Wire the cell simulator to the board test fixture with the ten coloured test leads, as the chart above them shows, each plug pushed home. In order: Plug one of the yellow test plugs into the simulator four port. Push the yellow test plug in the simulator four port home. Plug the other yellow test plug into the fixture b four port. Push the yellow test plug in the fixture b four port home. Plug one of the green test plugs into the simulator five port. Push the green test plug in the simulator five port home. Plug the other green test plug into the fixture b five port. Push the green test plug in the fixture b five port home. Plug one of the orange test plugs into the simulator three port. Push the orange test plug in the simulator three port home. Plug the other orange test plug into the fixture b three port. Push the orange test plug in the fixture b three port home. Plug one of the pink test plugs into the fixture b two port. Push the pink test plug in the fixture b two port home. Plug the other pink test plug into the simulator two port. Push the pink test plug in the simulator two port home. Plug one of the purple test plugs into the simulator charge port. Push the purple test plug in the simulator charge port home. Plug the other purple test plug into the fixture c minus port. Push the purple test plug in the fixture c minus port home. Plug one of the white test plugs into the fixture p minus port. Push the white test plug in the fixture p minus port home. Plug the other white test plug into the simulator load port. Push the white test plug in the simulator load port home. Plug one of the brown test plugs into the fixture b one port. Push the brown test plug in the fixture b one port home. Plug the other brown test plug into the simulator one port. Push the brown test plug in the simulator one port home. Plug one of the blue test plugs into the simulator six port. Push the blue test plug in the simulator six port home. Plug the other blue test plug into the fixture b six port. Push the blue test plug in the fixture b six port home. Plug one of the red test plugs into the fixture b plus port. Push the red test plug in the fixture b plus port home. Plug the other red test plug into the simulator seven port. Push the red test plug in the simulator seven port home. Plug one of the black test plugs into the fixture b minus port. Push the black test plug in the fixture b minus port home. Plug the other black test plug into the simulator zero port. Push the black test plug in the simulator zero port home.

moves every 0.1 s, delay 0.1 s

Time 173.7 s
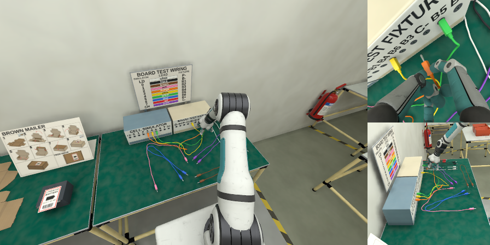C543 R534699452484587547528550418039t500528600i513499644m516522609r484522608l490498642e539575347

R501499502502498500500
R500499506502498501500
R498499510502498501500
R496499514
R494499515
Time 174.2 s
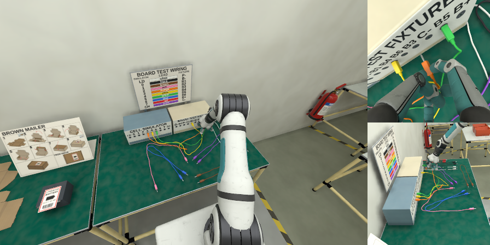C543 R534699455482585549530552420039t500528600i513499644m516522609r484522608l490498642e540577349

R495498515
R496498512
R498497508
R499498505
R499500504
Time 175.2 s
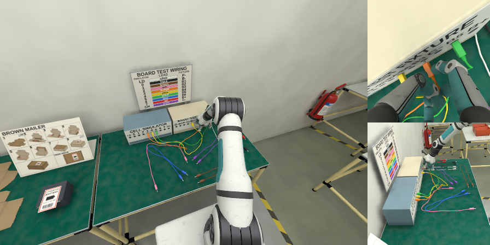C543 R531699462481585549531552421039t500528600i513502643m516522609r484522608l490500642e539582351

hold
hold
Ri506498500l494498500
hold
Ri506498500l494498500
Ri506498500l494498500
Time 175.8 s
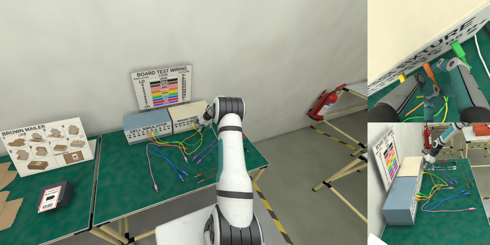C543 R531699462481585549531553421039t500528600i517500643m516522609r484522608l486498641e539582351

Ri502497502l494497503
Ri499496502l499497503
Ri496497501l503499502
Ri497498502l503499501
Rl501499502
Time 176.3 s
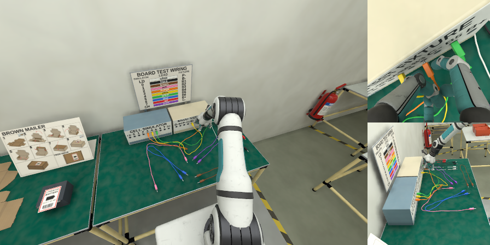C543 R532699462481585549531553421039t500528600i518495645m516522609r484522608l483495644e539582351

Rl499499502
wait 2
R502500495499501500500
R503501491499502499500
R503501490499502499500
R502501491498502500500
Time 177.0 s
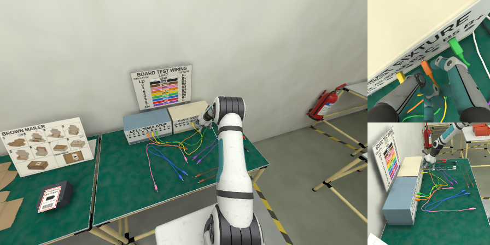C543 R532700459483586549529551419039t500528600i517495647m516522609r484522608l482494646e539580350

R502500494
hold
hold
hold
Ri490503497l508503498
Ri487504493l512504493
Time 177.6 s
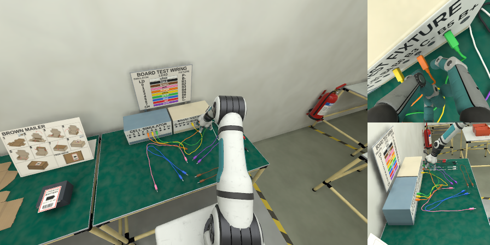C543 R533700458484587547528550418039t500528600i517495647m516522609r484522608l483494646e539580350

Ri487504493l513504493
Ri488503492l512504492
Ri487502492l512503492
hold
hold
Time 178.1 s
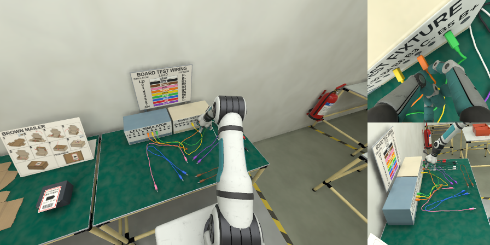C543 R533700458484587547528550418039t500528600i509499643m516522609r484522608l489498643e539580350

Ri488501492
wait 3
R499498501
R498498504
R498498507
R497498509
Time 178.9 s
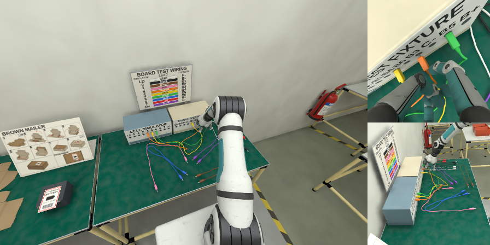C543 R533700459484587547528550418039t500528600i509501642m516522609r484522608l489500643e538581351

R497497510
R497497510
R497497509i488493494l512495494
R497496508i489492495l512493495
R497496507i489491496
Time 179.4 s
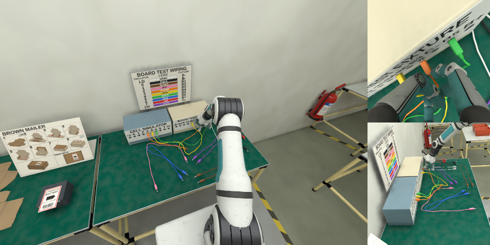C543 R531699462484587547528549418039t500528600i509507641m516522609r484522608l489505641e538583353

R498496506
R498496506l511493495
R498498506
R497499506
R498500505
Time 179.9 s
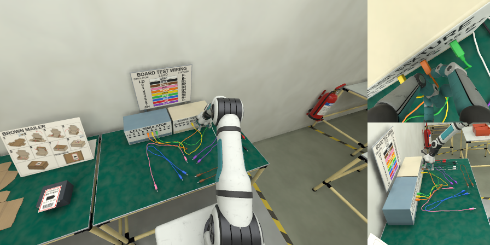C543 R531699463484587546528549418039t500528600i509507641m516522609r484522608l489505641e538584353

R499500501
R500500497
R501499495
R502499493
R501498495
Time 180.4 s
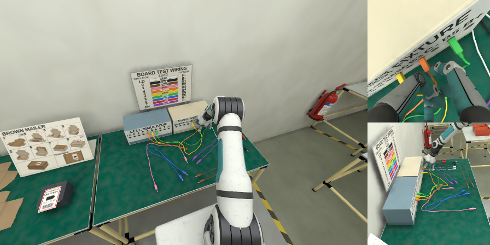C543 R532700460484587547528550418039t500528600i509501643m516522609r484522608l489499642e538581351

hold
hold
Ri506498500l494498500
hold
Rl494498500
Ri506498500l494498500
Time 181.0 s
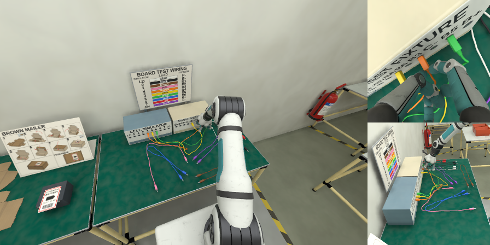C543 R532699460484587547528550418039t500528600i513498643m516522609r484522608l486496642e538581351

Ri506497501l495498502
Ri503497503l498499503
Ri500498502l502500502
Ri498499502l503500501
Ri499500501l501500502
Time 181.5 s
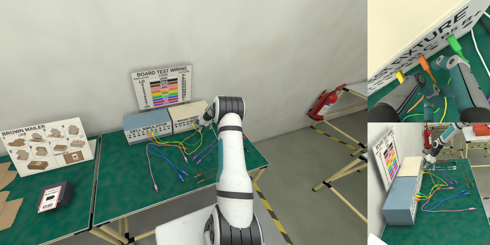C543 R532699460484587547528550418039t500528600i518495645m516522609r484522608l482495644e538581351

hold
Ri500500501
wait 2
R501497497
R502495495
R503489490
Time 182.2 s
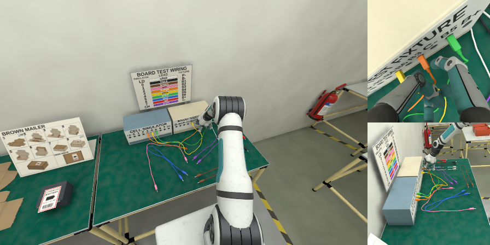C543 R533699459484586547528550418039t500528600i518495647m516522609r484522608l482494646e539580350

R503484484500499499500
R499484480499493497500
R492489479498485495500
R479498479497473492500
R468506479496462490500
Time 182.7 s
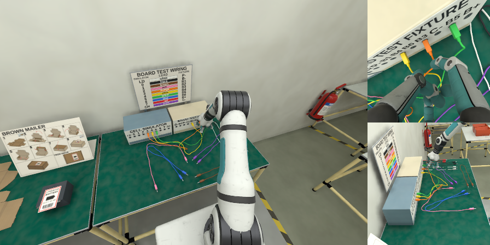C543 R531693450481588543544547424039t500528600i518495647m516522609r484522608l482495646e538572346

R463511477495454488500
R463512475495451488500
R466511473496450490500
R470509471495449492500
R474508470495449493500
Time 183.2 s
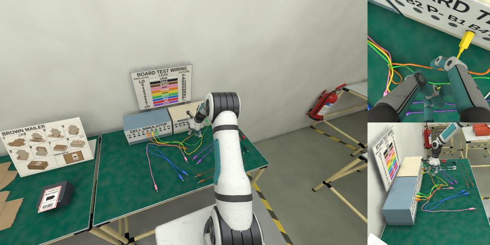C543 R511699436475596515595527487039t500528600i518495647m516522609r484522608l482495646e532574347

R477508470495450494500
R481506470494450495500
R484504470493450497500
R487502471492451499500
R490501472490452499500
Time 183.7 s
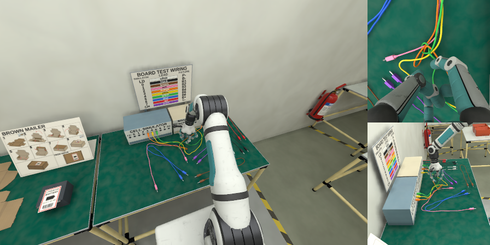C543 R500703417487597481562523575039t500528600i518495647m516522609r484522608l482495646e522580349

R493499473489452500500
R495497474488453502500
R497495475487456502500
R499495478487460502500
R501501482488469502500
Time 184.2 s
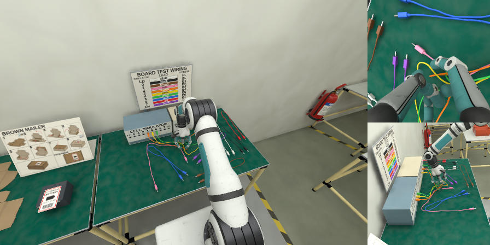C543 R498702403512590458486543589039t500528600i518495647m516522609r484522608l482495646e513585350

R502508486491479502500
R503514490495489501500
R503517492498496500500
R502512495500499500500
R502507497
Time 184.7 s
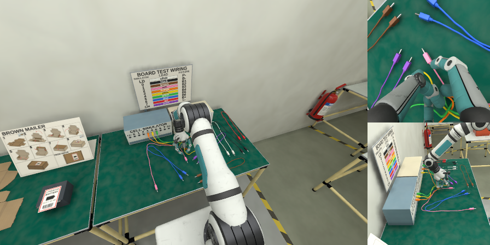C543 R499708398520586454467550580039t500528600i518495647m516522609r484522608l482495646e510589351

hold
hold
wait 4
R501499500
hold
hold
